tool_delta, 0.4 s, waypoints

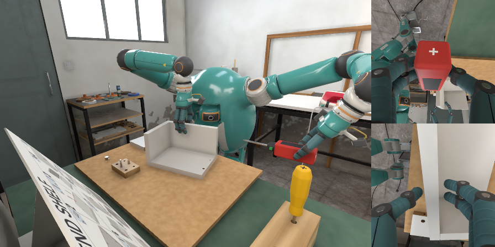R -8 266 733, 0 100 1, -45 0 -89, 33, tips 0 -26 145, 12 25 147, -12 25 147. L 332 275 520, -38 86 35, -67 0 -75, 35, tips 0 25 144, 12 -27 146, -12 -27 146. Base. Camera 391, -1 32 95, 100 3 0

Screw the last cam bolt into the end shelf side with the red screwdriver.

R492514432500497513484t500508500i500491500m500491500 L499500499500500500485t500471488i500526491m500528489
